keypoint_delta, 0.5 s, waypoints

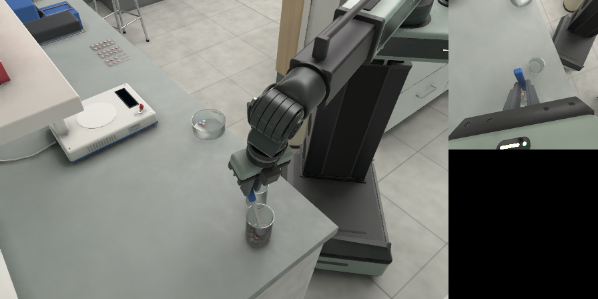R 48 621 484, -11 97 22, 89 -1 46, 15. Camera 767, -1 72 69, 100 1 0

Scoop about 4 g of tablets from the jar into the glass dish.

R477504545541507456515507443
